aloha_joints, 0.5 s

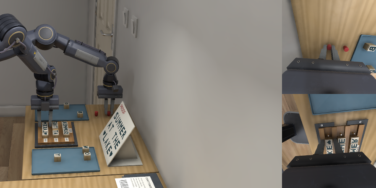R joints -38 65 9 86 -32 48 -32, 390 143 31, -1 0 -100, 99 17 -1, 31. L joints 18 68 16 42 -37 70 -79, 654 329 21, -1 0 -100, -98 -17 1, 15. Torso joints 498. Base. Camera 644 -1494 796, 8 93 -35, 100 -6 8
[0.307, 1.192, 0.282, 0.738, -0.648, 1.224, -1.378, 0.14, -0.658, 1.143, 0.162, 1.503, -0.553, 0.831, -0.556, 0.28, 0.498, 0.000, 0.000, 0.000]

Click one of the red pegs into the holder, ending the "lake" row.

[0.298, 1.094, 0.284, 0.849, -0.639, 1.226, -1.342, 0.00, -0.652, 1.072, 0.171, 1.537, -0.546, 0.865, -0.568, 0.63, 0.498, 0.000, 0.000, 0.000]
